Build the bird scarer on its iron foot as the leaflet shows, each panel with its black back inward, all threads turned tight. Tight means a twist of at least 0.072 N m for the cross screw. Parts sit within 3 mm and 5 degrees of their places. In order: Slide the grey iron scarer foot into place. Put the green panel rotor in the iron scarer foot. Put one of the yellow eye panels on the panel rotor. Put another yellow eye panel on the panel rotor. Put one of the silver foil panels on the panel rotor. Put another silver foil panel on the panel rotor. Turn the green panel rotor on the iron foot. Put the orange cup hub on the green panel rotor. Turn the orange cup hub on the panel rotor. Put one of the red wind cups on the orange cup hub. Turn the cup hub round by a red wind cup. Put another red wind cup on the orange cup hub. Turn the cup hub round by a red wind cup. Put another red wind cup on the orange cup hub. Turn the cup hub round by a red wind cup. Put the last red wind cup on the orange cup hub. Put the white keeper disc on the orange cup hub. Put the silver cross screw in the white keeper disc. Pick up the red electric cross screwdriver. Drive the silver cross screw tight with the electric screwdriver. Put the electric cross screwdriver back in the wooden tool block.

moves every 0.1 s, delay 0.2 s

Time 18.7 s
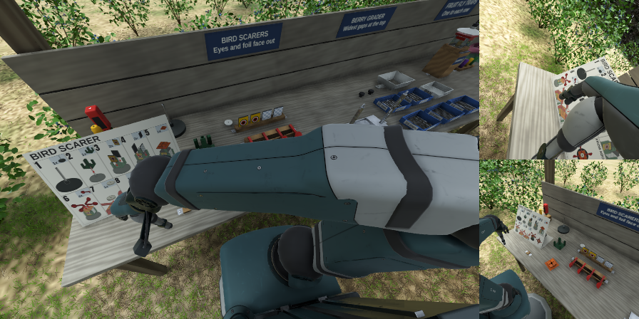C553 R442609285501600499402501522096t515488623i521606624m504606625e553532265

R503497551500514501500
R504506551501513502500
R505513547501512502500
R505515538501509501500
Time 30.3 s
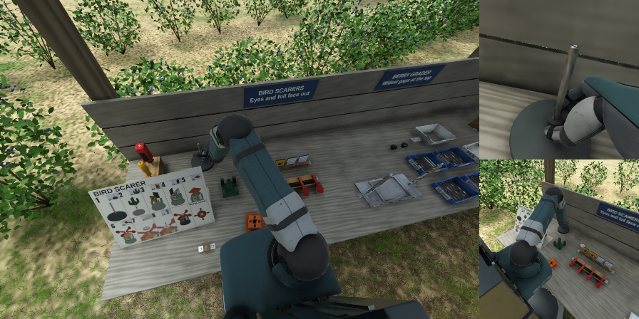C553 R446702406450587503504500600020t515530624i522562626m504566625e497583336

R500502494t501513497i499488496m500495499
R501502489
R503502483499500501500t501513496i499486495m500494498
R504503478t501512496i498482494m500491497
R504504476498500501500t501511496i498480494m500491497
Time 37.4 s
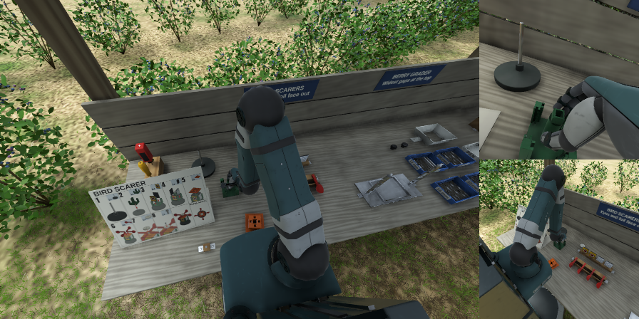C553 R487693359461592502505500600040t515519624i521574626m504574625e511558326

Rt500504500i500494500m500495500
Rt500504500i500494500m500495500
Rt500504500i500494500m500495500
Rt500504500i500493500m500495500
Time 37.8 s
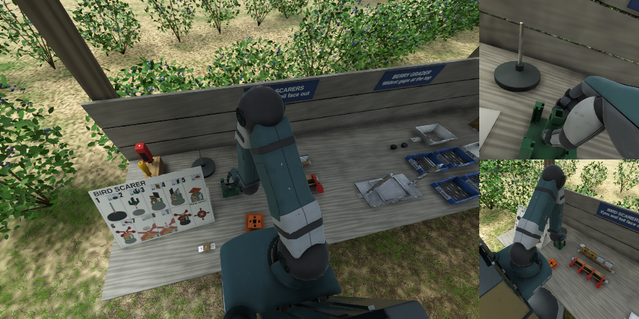C553 R487693359461592502505500600029t515524624i521567626m504568625e511558326

Rt500504500i500493500m500495500
Rt499500500i500499499m500494500
Rt500503499i500495498m500499499
Rt500510497i500492497m500499498
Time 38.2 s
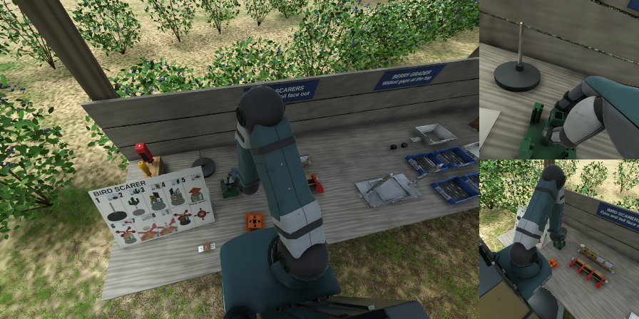C553 R487693359461592502505500600020t516527625i521561626m504562626e511558325

Rt501514496i500491497m500498498
Rt501513497
hold
Ri499491497m501496499
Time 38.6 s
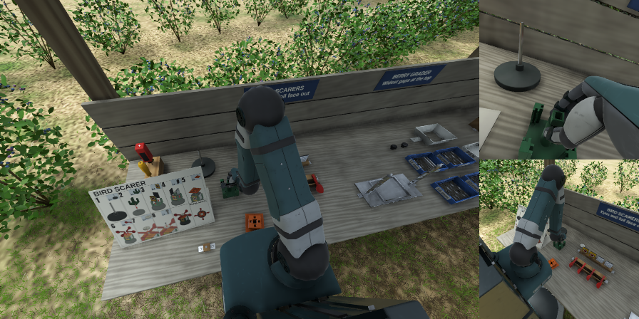C553 R487693359461592502505500600018t515527624i522559625m504561625e511558326

Rt501512497
Rt501513497
R500498500i499490497
R500492500
R500485500t502514496
R499480502501499500500
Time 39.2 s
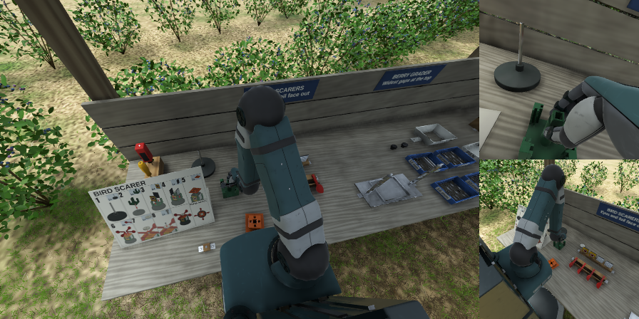C553 R487693359461592502505500600018t515528624i522559626m504561625e511558325

R497477505t502515496i499489496m500495498
R492469512502499500500t502516496
R487461517502498500500
R483455521503497500500
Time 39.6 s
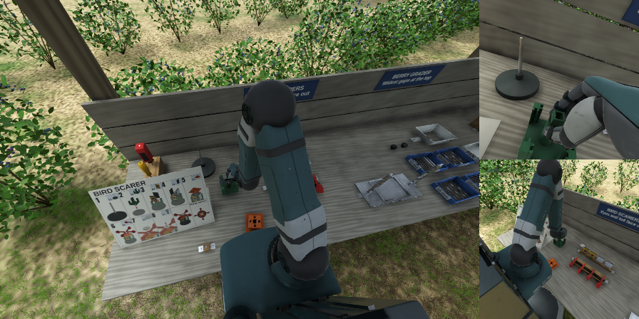C553 R486684361461592502504499600017t515528624i522559626m504561625e514551319

R480453523503497500500
R478453524502497501500
R476454525501497501500
R472456526501497500500
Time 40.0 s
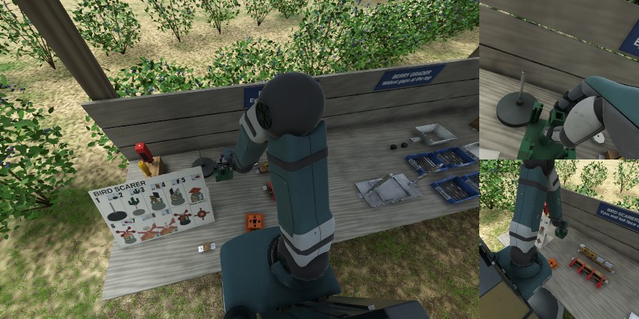C553 R479665370461592504500495600017t515528624i522559626m504561625e519541306

R469460527500497500500
R465468528499497500500
R462477529499497500500t503516495
R461491527498497500500
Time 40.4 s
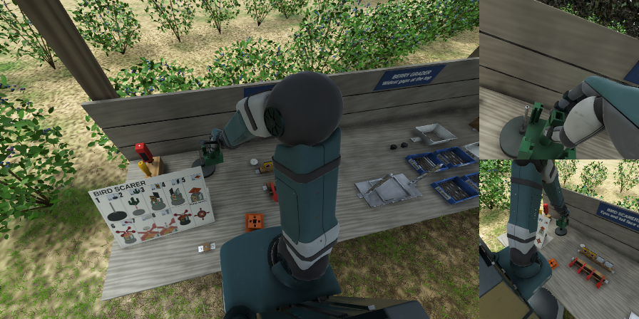C553 R467647382461592503496495600017t515528624i522559626m504561625e521538299

R463503524497497500500
R472512518
R481514511499499500500
R491509505
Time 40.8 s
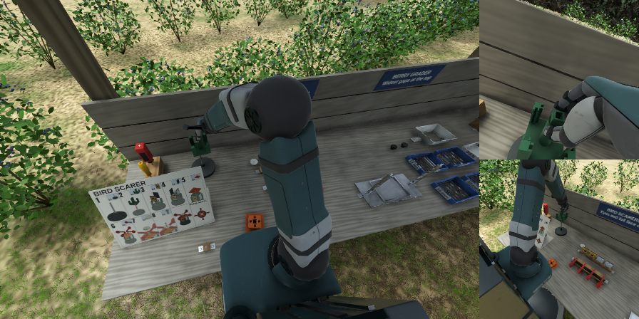C553 R451645392461592498492499600017t516528624i522559626m504561625e515542305

hold
hold
hold
R500500500
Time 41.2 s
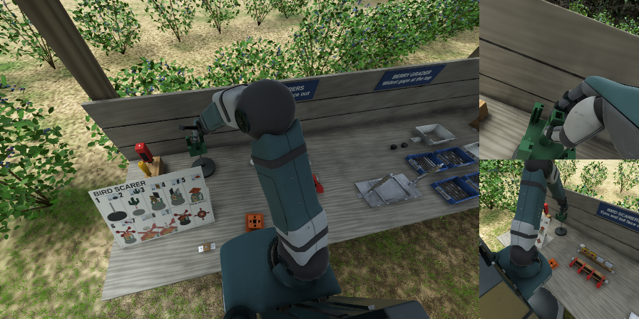C553 R447648394461592497491500600017t516528624i522559626m504561625e511546310

R500500500500500500500
R499502501500498498500
R499504502501496497500
R499505502502496497500
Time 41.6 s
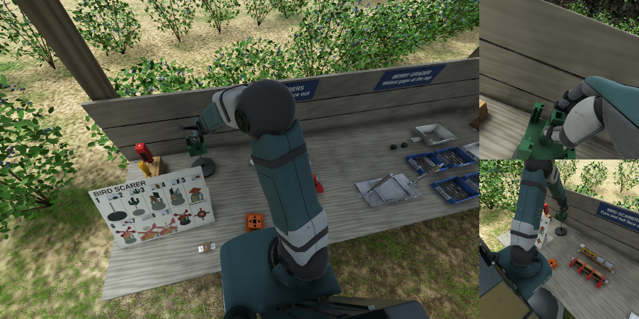C553 R447648395461592497491500600017t516528624i522559626m504561625e511546310

R500503501
hold
hold
hold
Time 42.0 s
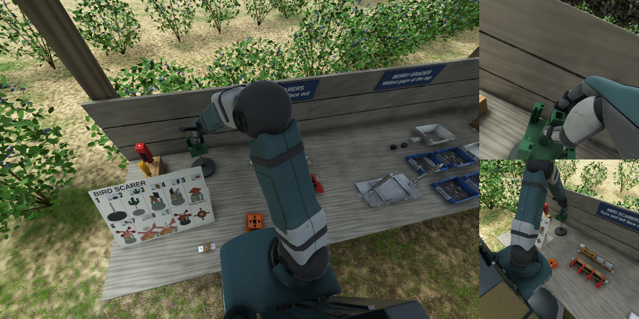C553 R447650395465594497486498599017t516528624i522559626m504561625e510547311

R500504500
R501508499500499500500
R501509499
R501507500
R500504500500500500500
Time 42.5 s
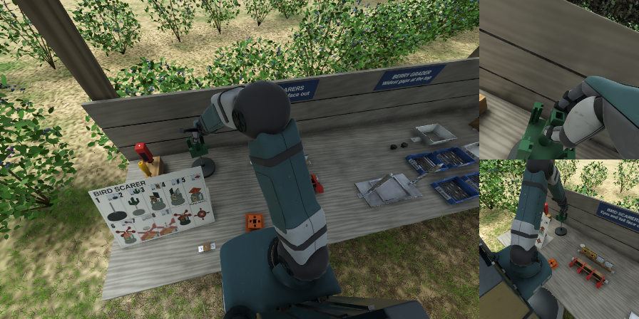C553 R447651395465594497486498599017t516528624i522559626m504561625e509548312

hold
R500500500
hold
R500501500
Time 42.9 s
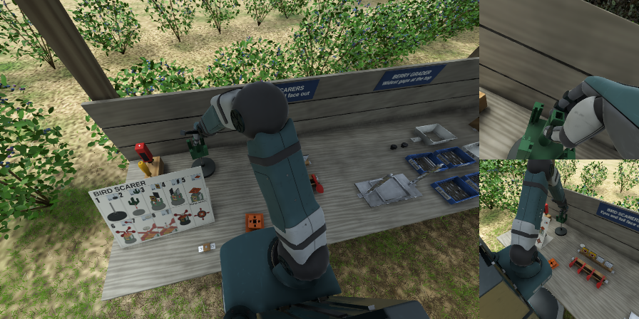C553 R447654395465594497486498599017t516528624i522559626m504561625e509549313

R500510500501497497500
R499520500501493494500
R498523500502489490500
R498521500503485488500
R498520499505483487500
